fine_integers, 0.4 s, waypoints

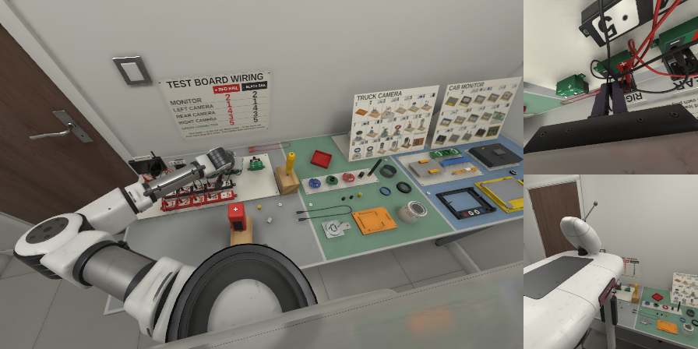R 768 7 72, 59 -16 -79, 27 96 1, 8. Base. Head -11 52. Camera 243 -15 659, 60 -12 -79, -20 -98 0
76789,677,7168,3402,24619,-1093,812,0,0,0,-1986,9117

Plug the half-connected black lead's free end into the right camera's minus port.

76951,549,5255,3402,24625,-1097,30,10,0,-1,-1976,9113
